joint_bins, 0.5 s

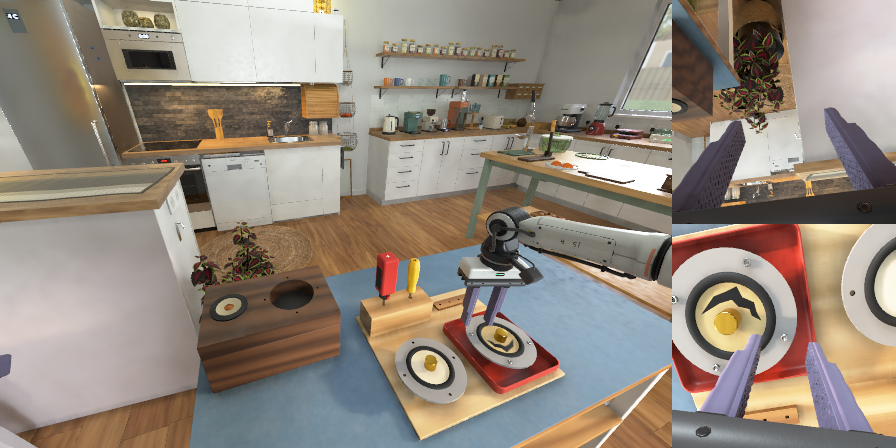R joints 78 87 -88 85 -90 80 -152, 381 -578 105, 0 0 -100, 50 87 0, 45. L joints 130 70 -124 128 -116 50 -125, 536 245 307, 74 -20 -64, 26 97 0, 80. Torso joints 398. Base. Camera 149 -46 598, 77 -45 -45, -50 -87 0

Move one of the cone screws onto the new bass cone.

116 123 122 122 129 111 129 34 128 128 128 128 128 128 128 159 128 128 128 128
